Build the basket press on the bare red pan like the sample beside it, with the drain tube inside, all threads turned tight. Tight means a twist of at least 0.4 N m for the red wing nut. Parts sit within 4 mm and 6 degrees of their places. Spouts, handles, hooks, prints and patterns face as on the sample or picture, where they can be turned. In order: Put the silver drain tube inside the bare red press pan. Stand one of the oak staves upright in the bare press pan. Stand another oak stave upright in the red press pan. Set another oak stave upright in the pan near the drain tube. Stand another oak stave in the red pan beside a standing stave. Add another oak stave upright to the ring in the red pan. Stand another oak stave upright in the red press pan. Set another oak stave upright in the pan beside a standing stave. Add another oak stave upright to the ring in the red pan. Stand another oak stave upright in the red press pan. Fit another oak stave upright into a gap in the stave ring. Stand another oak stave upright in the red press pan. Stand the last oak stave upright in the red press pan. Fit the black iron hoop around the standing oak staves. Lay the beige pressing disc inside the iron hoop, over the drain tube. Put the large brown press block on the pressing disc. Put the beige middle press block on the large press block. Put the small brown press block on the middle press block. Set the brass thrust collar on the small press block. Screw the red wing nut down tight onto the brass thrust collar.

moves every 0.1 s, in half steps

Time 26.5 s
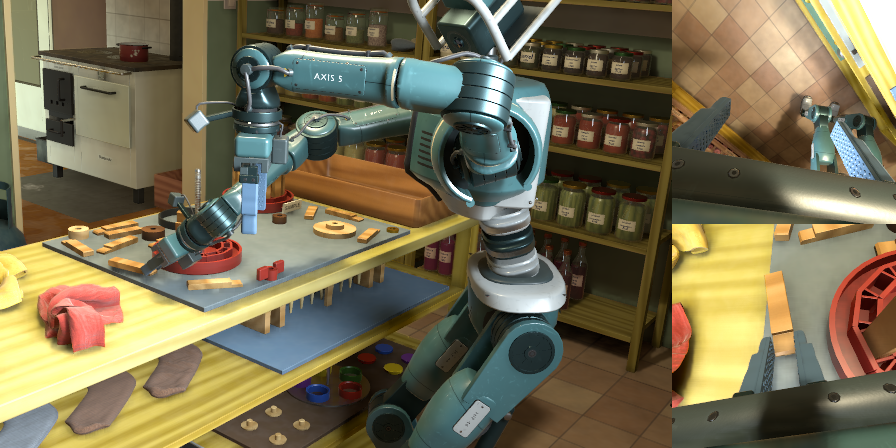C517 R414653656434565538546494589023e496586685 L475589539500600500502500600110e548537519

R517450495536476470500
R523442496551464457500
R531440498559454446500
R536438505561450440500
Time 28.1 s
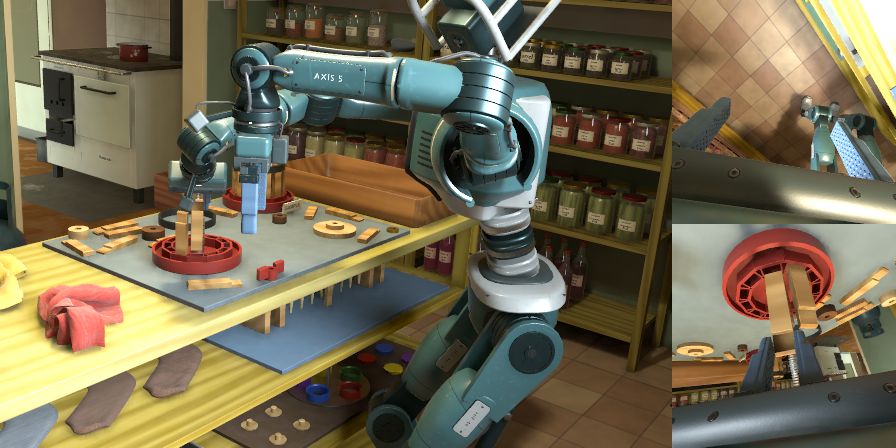C517 R437622667491573567401500487023e496566680 L475589539500600500502500600110e548537519

R499506504
R500502500500500500500
hold
hold
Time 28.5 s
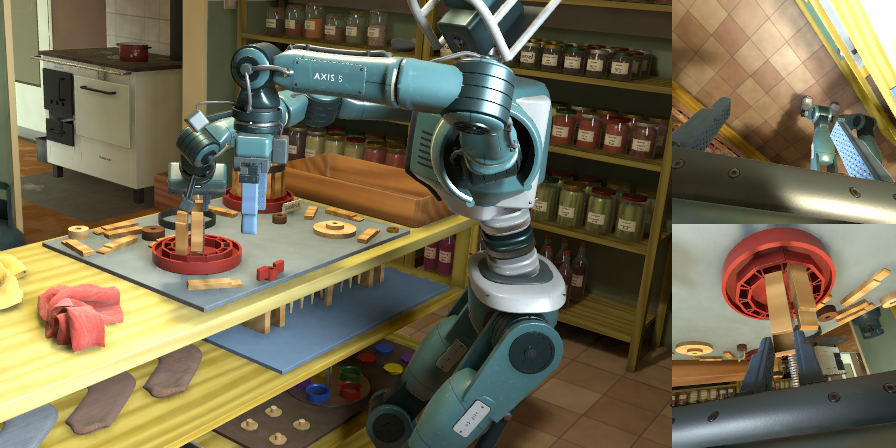C517 R437623667491573567401501487023e496567680 L475589539500600500502500600110e548537519

R500504498498500500500
R500508498
R500514500498500500500
R500520500498500500500
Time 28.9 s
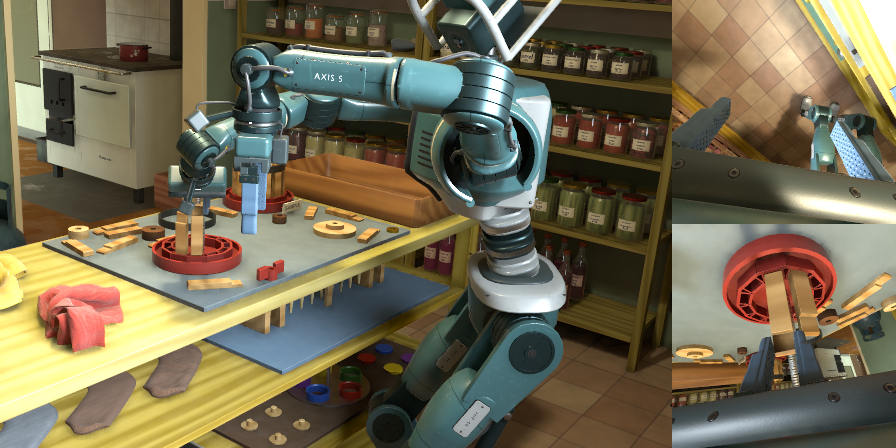C517 R437625667492574567401501487023e496568680 L475589539500600500502500600110e548537519

R500524500
R500526498
R500518498
R500512498
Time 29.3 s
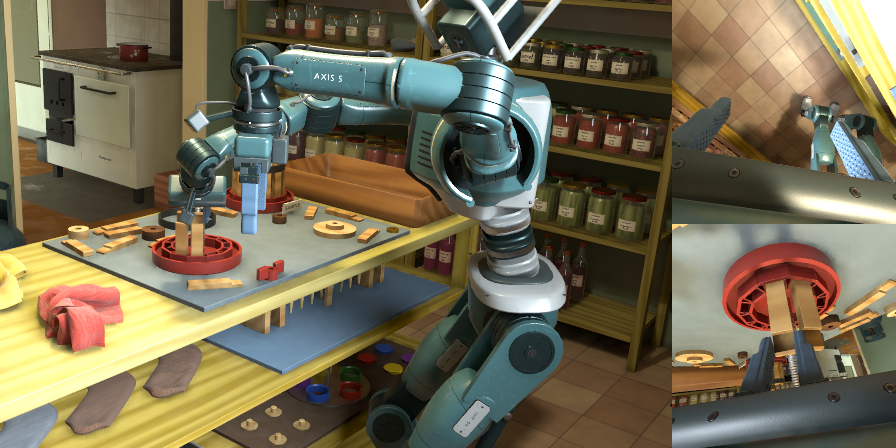C517 R437629667492574567401501487023e496571679 L475589539500600500502500600110e548537519

hold
hold
R500502498498500500510
R500502498498500500506
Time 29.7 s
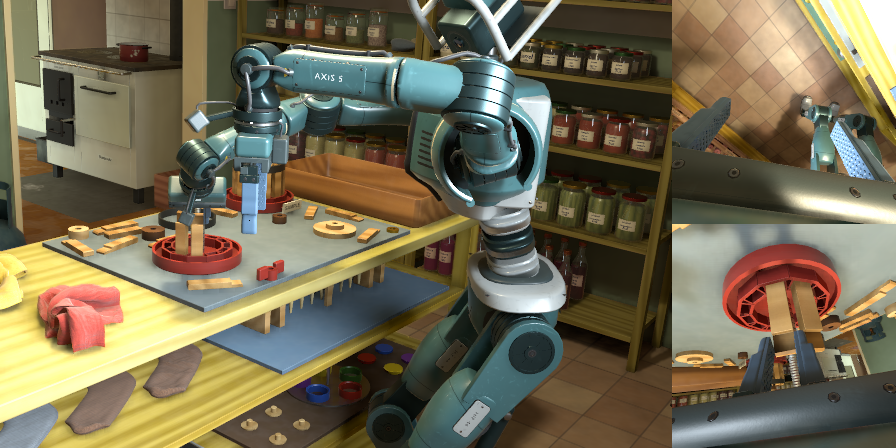C517 R437630667492574567401501487028e496571679 L475589539500600500502500600110e548537519

hold
hold
R498498500
R499492494
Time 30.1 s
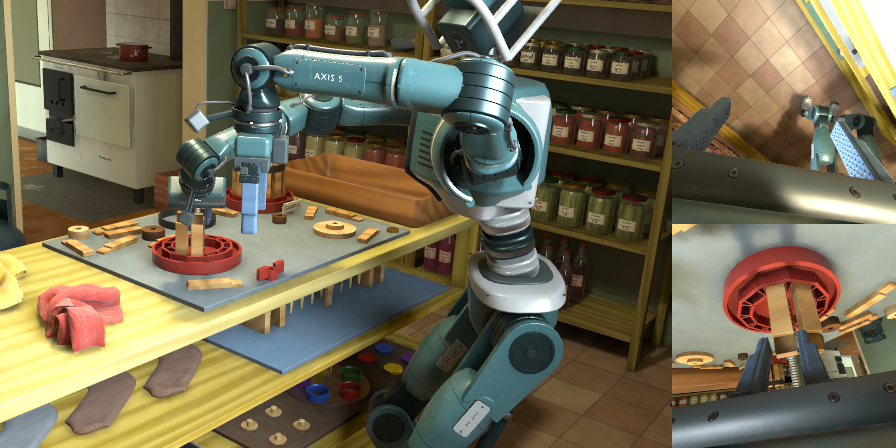C517 R437630667492574566401501487029e496571679 L475589539500600500502500600110e548537519

R503486486498502502500
R507480477492506509500
R512480468484514521511
R521490467470528537500
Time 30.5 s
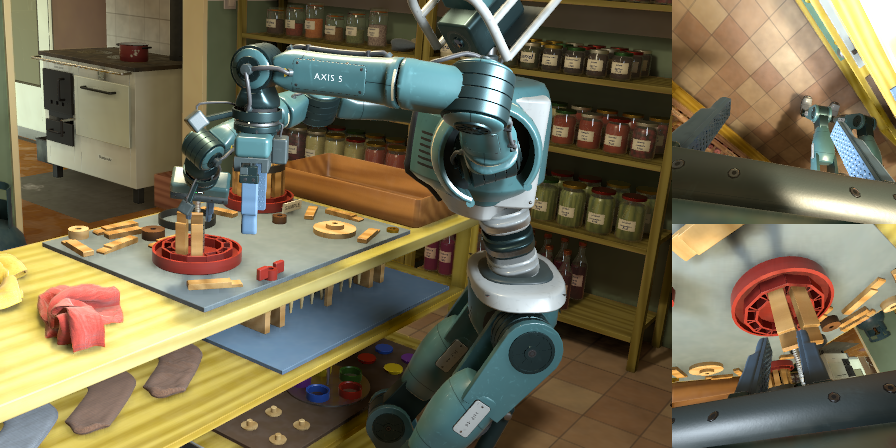C517 R439626661487579560401488496033e496567680 L475589539500600500502500600110e548537519

R528502471456538546500
R538516475448546549500
R543528478444550548500
R546538483441552541500
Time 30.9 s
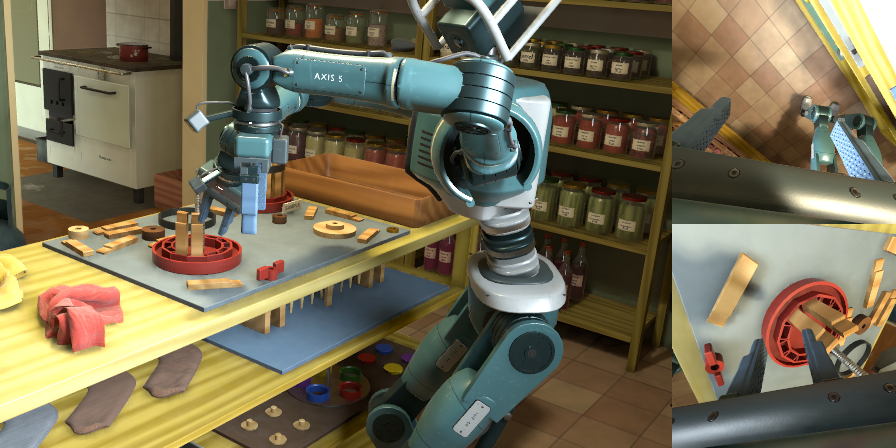C517 R447630656471589534418458539040e493560700 L475589539500600500502500600110e548537519

R548546483438552535500
R546554484435552528500
R542556486432552523500
R533556486433550518500
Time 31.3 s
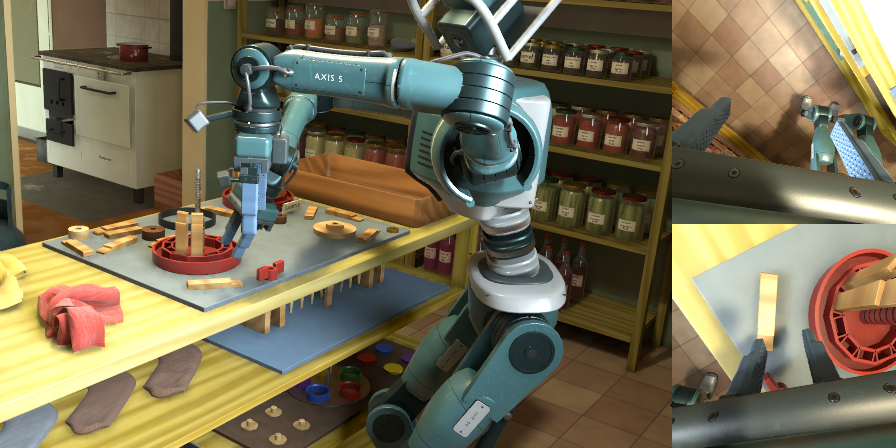C517 R456642652457590502451475584040e495567719 L475589539500600500502500600110e548537519

R525554487439546510500
R514546489456532506500
R505536493475518503500
R501520496490508500500
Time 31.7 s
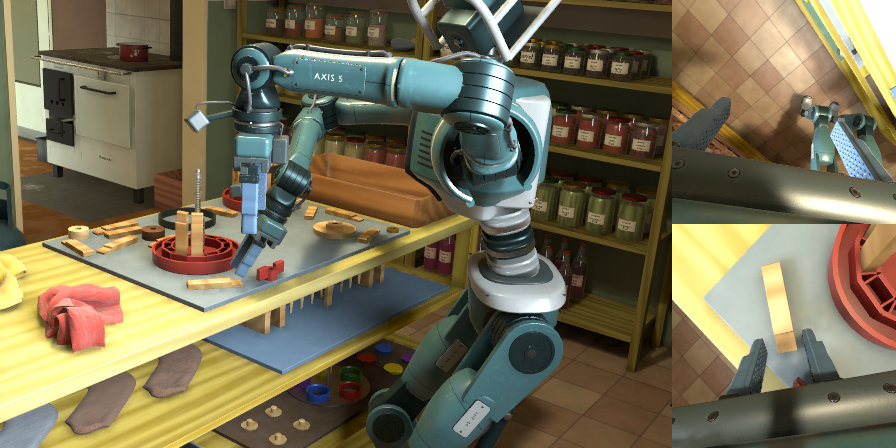C517 R458651650452587486471499596040e498580728 L475589539500600500502500600110e548537519

R500508498
R498502500500500500500
hold
hold
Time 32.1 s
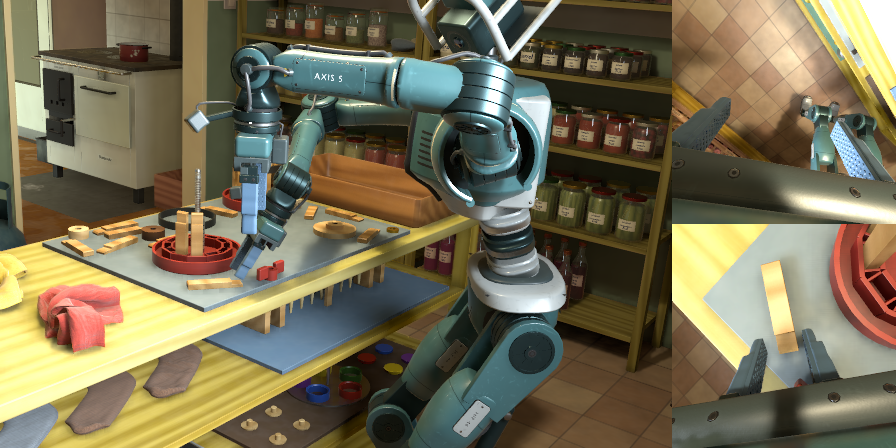C517 R458651650452587486471499596040e498580728 L475589539500600500502500600110e548537519

hold
R500510502
R500520502
R500524502
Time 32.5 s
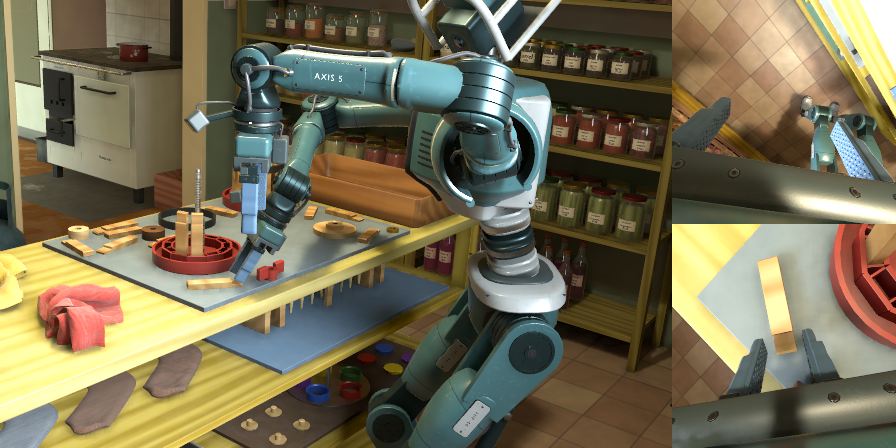C517 R458654651452587486471499596040e498582728 L475589539500600500502500600110e548537519

R500520500
R500512500
hold
hold
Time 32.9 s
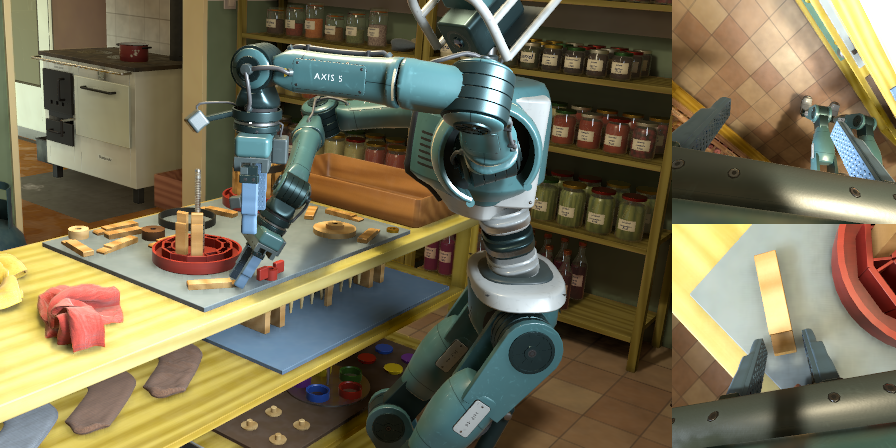C517 R458656651452587486471499596040e498584727 L475589539500600500502500600110e548537519

R500500500500500500460
hold
hold
hold
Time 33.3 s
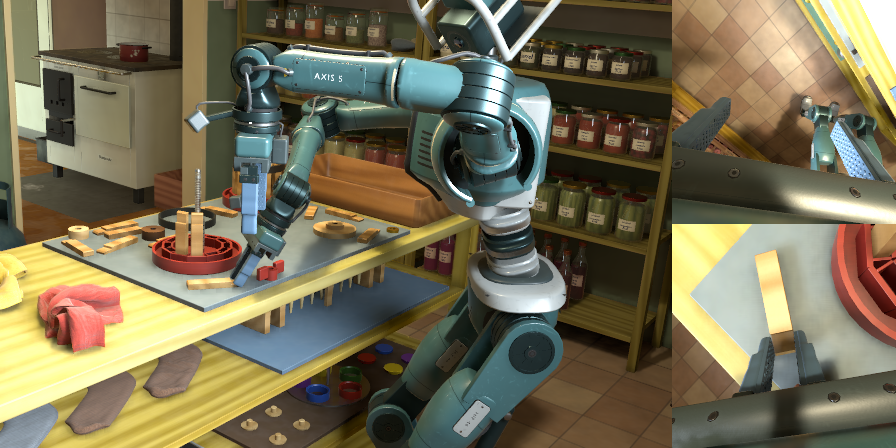C517 R458656651452587486471499596023e498584727 L475589539500600500502500600110e548537519

hold
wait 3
R500492498500500500509
R498480498499504496500
R498460491493518484500
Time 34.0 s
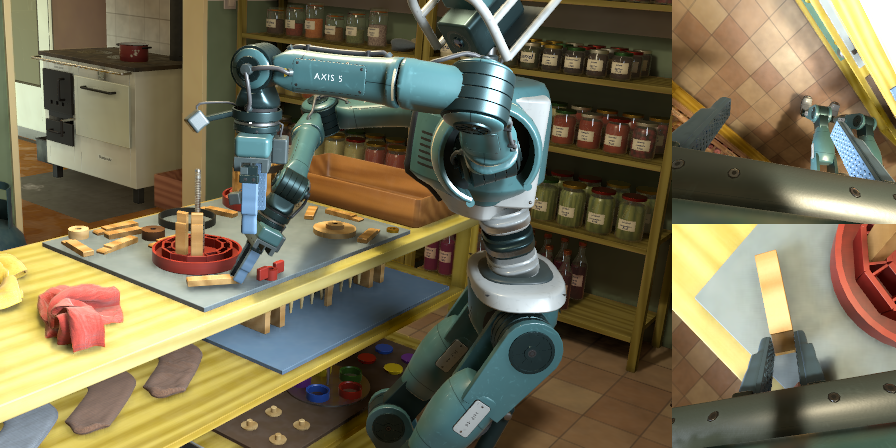C517 R458653650454588487474501597023e498583727 L475589539500600500502500600110e548537519

R501446484485534473500e492474488
R516444481481550460509
R530448481481562451500
R537458489486570448500
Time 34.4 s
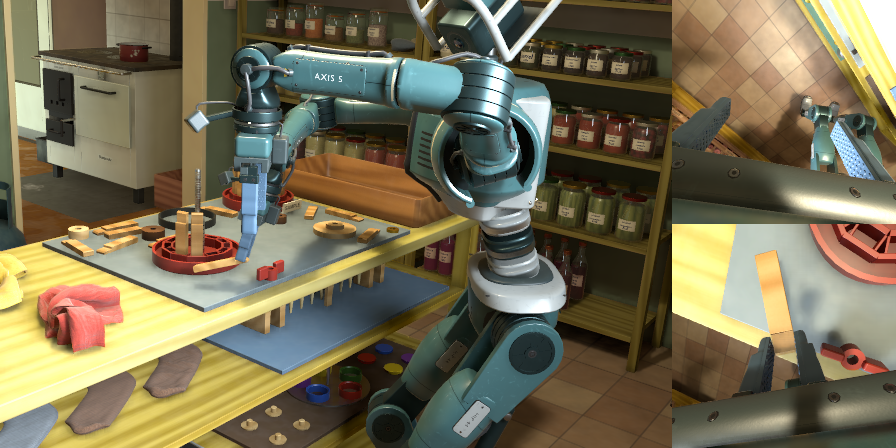C517 R461643647474596487511516598024e497579725 L475589539500600500502500600110e548538519

R538470501492572447500
R525482517498568449500
R509492528501562455500
R492500531502544470500
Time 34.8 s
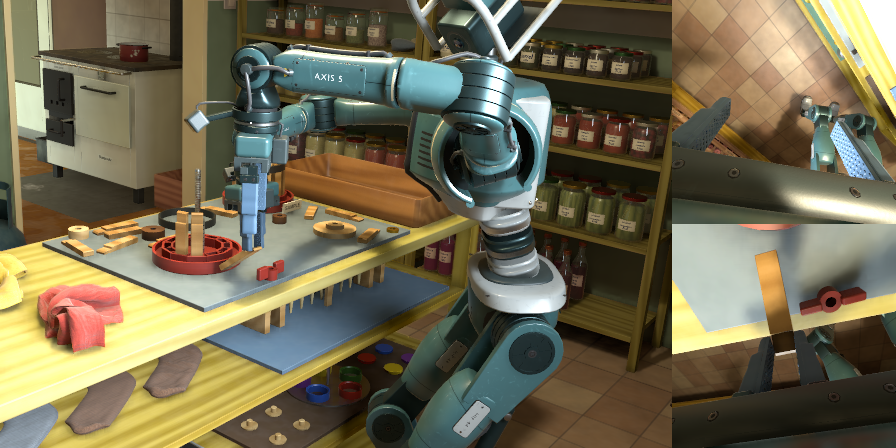C517 R467638650508599488566503575024e496580723 L475589539500600500502500600110e548538519

R482504531503524484500
R473492532505510497500
R470476531507502505500
R470468531509500508500
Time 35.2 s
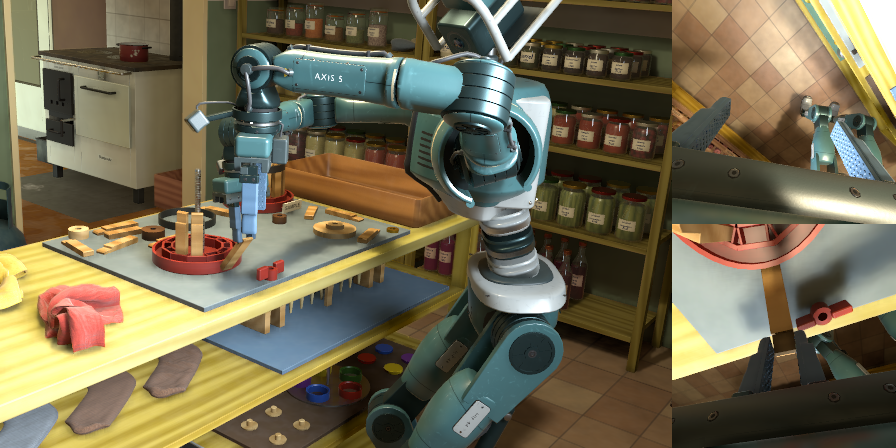C517 R461635657509599492572499570024e497578725 L475589539500600500502500600110e548538519

R475472526507500507509
R485474515505500505500
R492472509502502502500
R498460520496510499500
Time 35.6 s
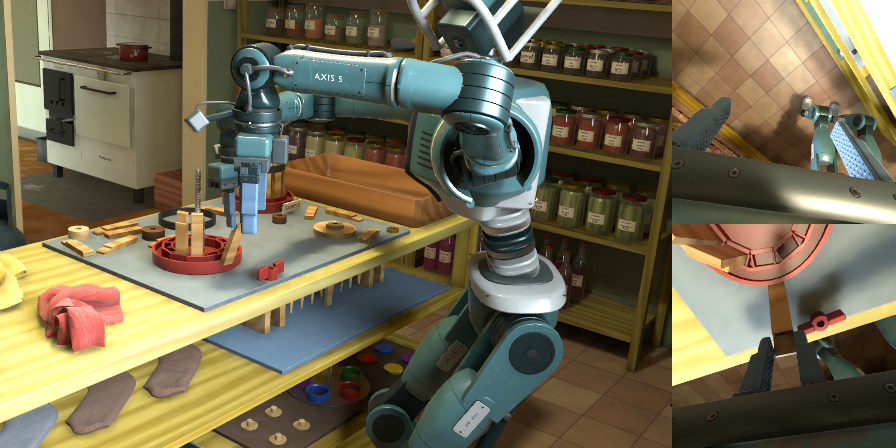C517 R458628661507600494573500568024e497574726 L475589539500600500502500600110e548538519

R498448540488518498500
R488450573481530494500
R475462597477538491500
R453478605476540489500
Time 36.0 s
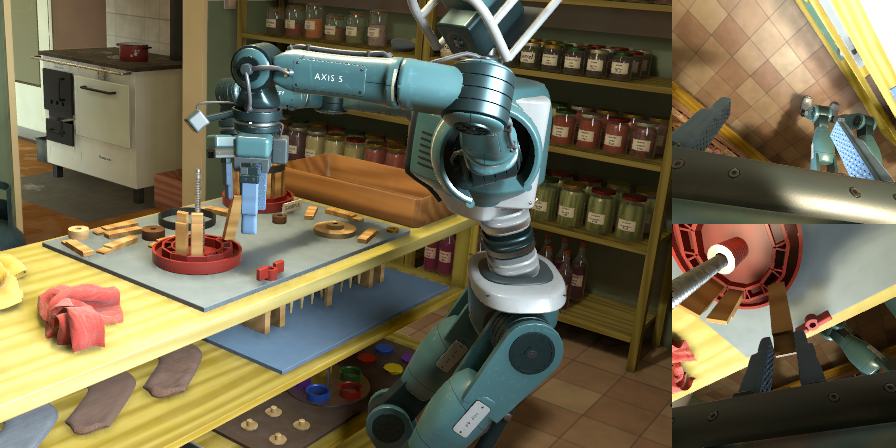C517 R454618678507597477587505548024e503572741 L475589539500600500502500600110e548538519

R431490601476538489500
R417500590478536488500
R413508579480534488500
R427516561484528489500
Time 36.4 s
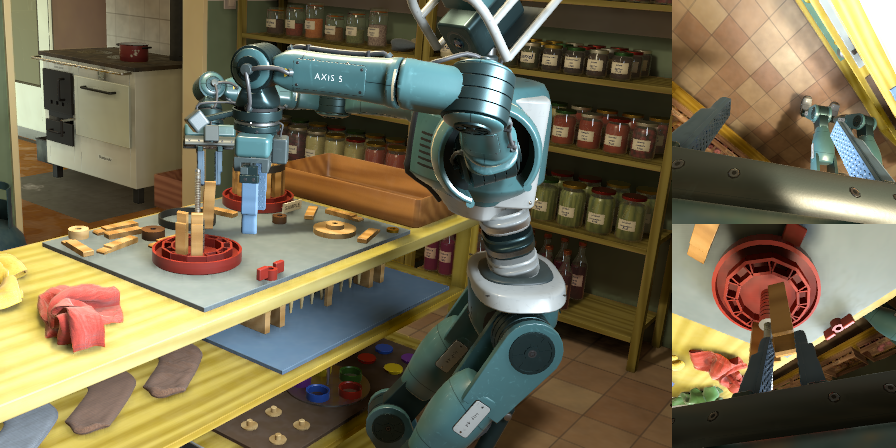C517 R437619698508590458597502522024e505575743 L475589539500600500502500600110e548538519

R447520543487522491500
R470518521493512495500
R491514504
R498508498500502500500
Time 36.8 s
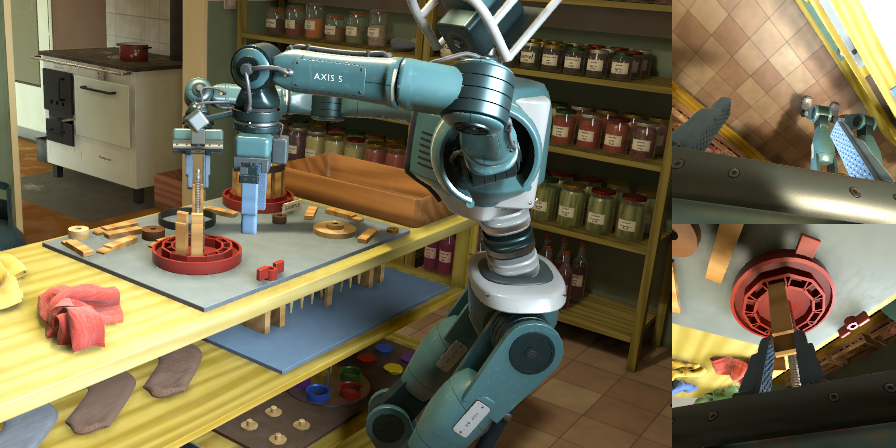C517 R432622702508588453599499515024e502577738 L475589539500600500502500600110e548538519

hold
R500500500
hold
R500500500500500500490
R500504500
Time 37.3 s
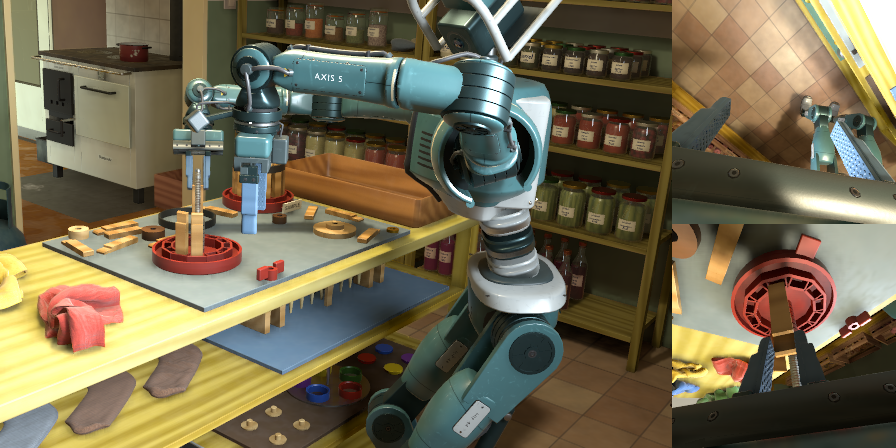C517 R432622702508588453599499514023e502577738 L475589539500600500502500600110e548538519

R502508498
R502512498
R500516500
R500522500
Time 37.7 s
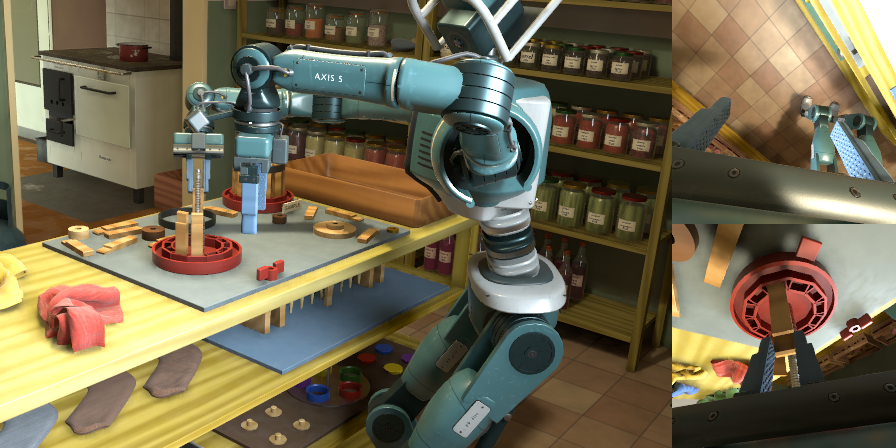C517 R432625701508588453599499514023e502578738 L475589539500600500502500600110e548538519

R500526500
R500522500
R500516500
R500510500
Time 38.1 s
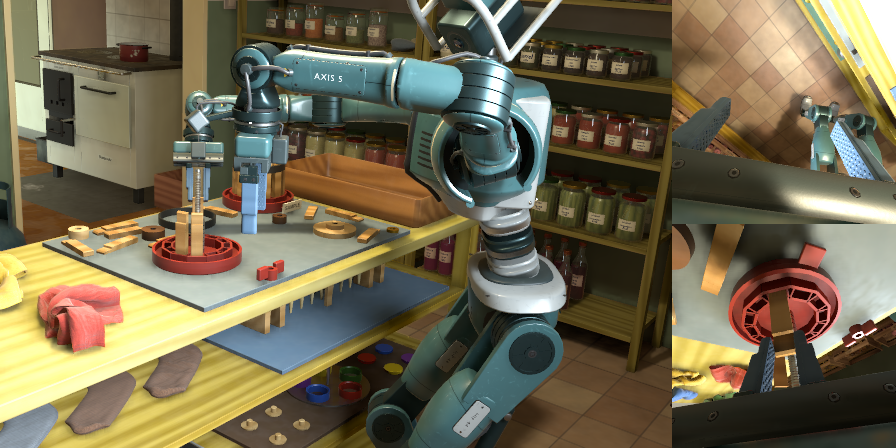C517 R432629701508588453599499514023e502580738 L475589539500600500502500600110e548538519

hold
hold
R500506500500500500510
R500506500500500500506
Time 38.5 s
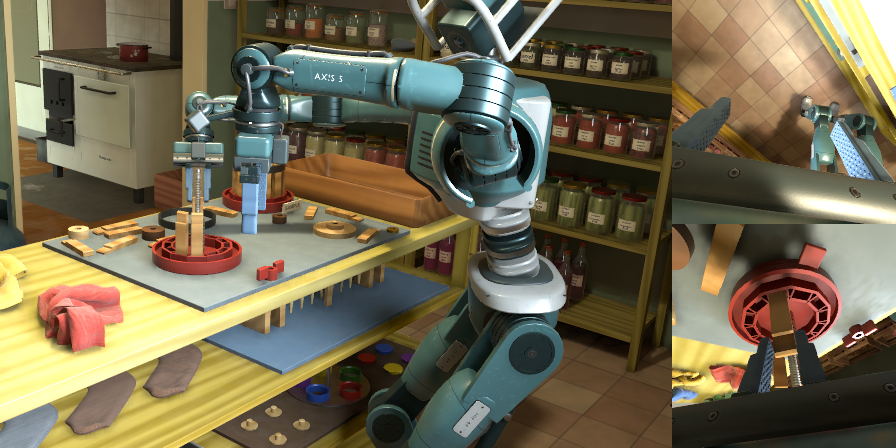C517 R432630701508588452599499514030e502580738 L475589539500600500502500600110e548538519

R500504500
hold
hold
R499492504
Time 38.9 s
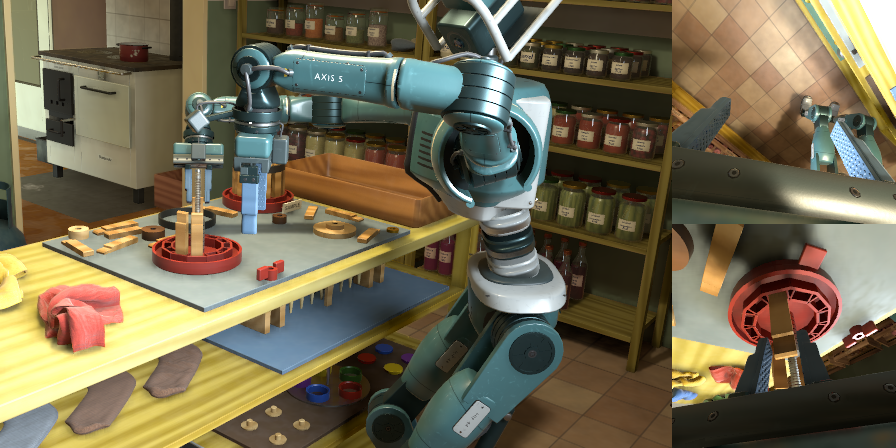C517 R432630701508588452599499514029e502581738 L475589539500600500502500600110e548538519

R500484512
R511476529503496505500
R526470546508490510511
R550476567513484515500
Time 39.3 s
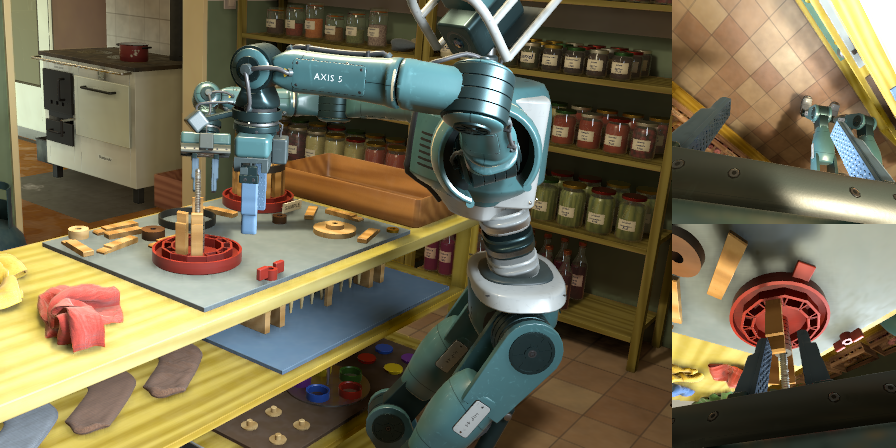C517 R436624709505590457598504520034e506578744 L475589539500600500502500600110e548538519

R574486580519480518500
R594498583521478518500e593486600
R604506583521478518500e606486592
R610514583519478516500e613492579
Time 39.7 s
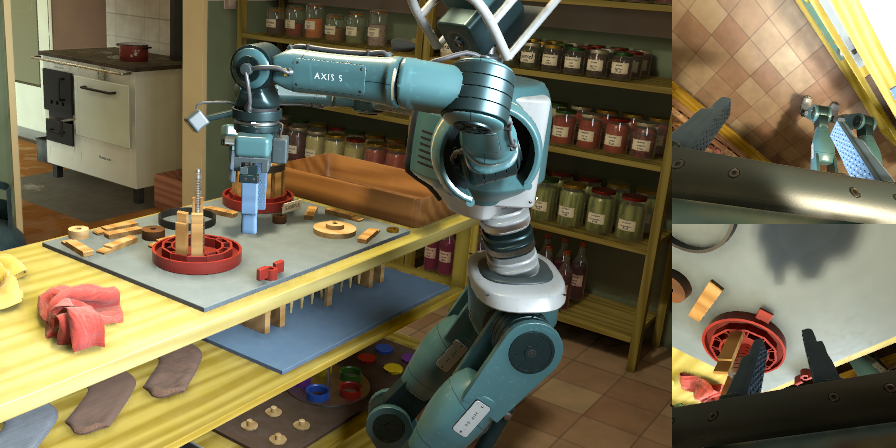C517 R457624728497596472592513536040e526575765 L475589539500600500502500600110e548537519

R610518583518480514500e618492566
R613522581518480512500e620490552
R613526579520480510500e626486541
R611530577520480510500
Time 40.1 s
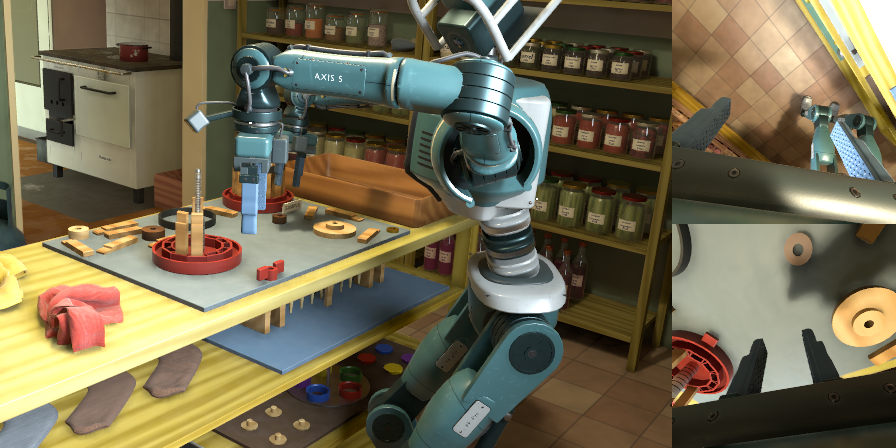C517 R482630746491599487584515552040e554573778 L475589539500600500502500600110e548538519

R611532577520480510500
R609536576521480508500
R610540574521478508500
R606546574523476509500
